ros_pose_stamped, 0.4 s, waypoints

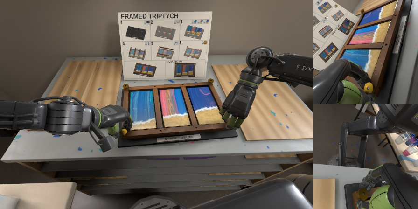R 302 -361 52, -1 -1 -100, -67 74 0, 21, tips 15 27 124, 24 63 126, 6 63 125, -10 41 66, -21 39 59. L 373 25 50, 2 0 -100, -60 80 -1, 18, tips 17 -30 124, 22 -66 126, 6 -60 124, -10 -42 56, -22 -41 51. Base. Head -16 50. Camera 97 -21 497, 62 -17 -77, -27 -96 0
right_pose: {position: {x: 0.3021, y: -0.3609, z: 0.0519}, orientation: {x: 0.361, y: -0.933, z: 0.002, w: 0.005}}
right_gripper: {position: 0.0214}
right_thumb: {thumb_x: 0.0149, thumb_y: 0.0266, thumb_z: 0.1243}
right_index: {index_x: 0.0242, index_y: 0.0628, index_z: 0.1258}
right_middle: {middle_x: 0.0064, middle_y: 0.0633, middle_z: 0.1252}
right_ring: {ring_x: -0.0096, ring_y: 0.0405, ring_z: 0.0658}
right_little: {little_x: -0.0211, little_y: 0.0393, little_z: 0.0592}
left_pose: {position: {x: 0.3729, y: 0.0250, z: 0.0502}, orientation: {x: -0.317, y: 0.948, z: -0.002, w: 0.009}}
left_gripper: {position: 0.0180}
left_thumb: {thumb_x: 0.0166, thumb_y: -0.0300, thumb_z: 0.1239}
left_index: {index_x: 0.0224, index_y: -0.0661, index_z: 0.1258}
left_middle: {middle_x: 0.0060, middle_y: -0.0599, middle_z: 0.1238}
left_ring: {ring_x: -0.0102, ring_y: -0.0419, ring_z: 0.0563}
left_little: {little_x: -0.0217, little_y: -0.0413, little_z: 0.0510}
base: {forward: 0.0000, left: 0.0000, turn_left: 0.000}
head: {pan: -0.272, tilt: 0.871}

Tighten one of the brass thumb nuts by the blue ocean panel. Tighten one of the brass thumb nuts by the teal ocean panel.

right_pose: {position: {x: 0.3021, y: -0.3612, z: 0.0521}, orientation: {x: 0.029, y: -1.000, z: 0.003, w: 0.006}}
right_gripper: {position: 0.0042}
right_thumb: {thumb_x: 0.0162, thumb_y: 0.0380, thumb_z: 0.1222}
right_index: {index_x: 0.0228, index_y: 0.0575, index_z: 0.1243}
right_middle: {middle_x: 0.0065, middle_y: 0.0589, middle_z: 0.1233}
right_ring: {ring_x: -0.0096, ring_y: 0.0405, ring_z: 0.0617}
right_little: {little_x: -0.0211, little_y: 0.0393, little_z: 0.0562}
left_pose: {position: {x: 0.3698, y: 0.0233, z: 0.0486}, orientation: {x: -0.317, y: 0.949, z: 0.000, w: 0.003}}
left_gripper: {position: 0.0028}
left_thumb: {thumb_x: 0.0163, thumb_y: -0.0411, thumb_z: 0.1208}
left_index: {index_x: 0.0228, index_y: -0.0569, index_z: 0.1233}
left_middle: {middle_x: 0.0059, middle_y: -0.0573, middle_z: 0.1228}
left_ring: {ring_x: -0.0104, ring_y: -0.0421, ring_z: 0.0561}
left_little: {little_x: -0.0213, little_y: -0.0413, little_z: 0.0509}
head: {pan: -0.270, tilt: 0.871}
